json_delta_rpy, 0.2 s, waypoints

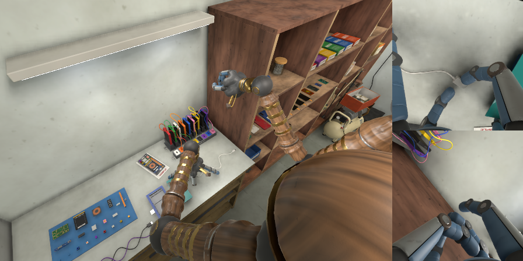R 751 -208 469, 91 0 -42, 42 0 91, 0, tips 0 33 117, 17 0 179, 0 -8 151, -18 0 179. L 602 80 7, 0 0 -100, -85 52 0, 25, tips 0 22 163, 146 0 158, 0 -22 163, -143 0 160. Base. Camera 138 368 1020, 55 -38 -74, -59 -81 -3

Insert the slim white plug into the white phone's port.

{"right": {"position": {"x": 0.0, "y": 0.1, "z": 0.0}, "thumb": {"thumb_x": 0.0, "thumb_y": 2.2, "thumb_z": 5.0}, "index": {"index_x": -0.1, "index_y": -0.1, "index_z": 0.0}, "middle": {"middle_x": -0.3, "middle_y": -13.0, "middle_z": -12.0}, "ring": {"ring_x": -0.2, "ring_y": 0.7, "ring_z": -0.7}}, "left": {"position": {"x": 2.6, "y": -1.4, "z": -0.8}, "thumb": {"thumb_x": 0.0, "thumb_y": 0.1, "thumb_z": 0.1}, "index": {"index_x": 0.5, "index_y": 0.0, "index_z": -0.3}, "middle": {"middle_x": 0.0, "middle_y": -0.3, "middle_z": -0.5}, "ring": {"ring_x": -2.8, "ring_y": 0.0, "ring_z": -2.6}}, "base": {"forward": -0.1, "left": 0.1, "turn_left": 0.0}}
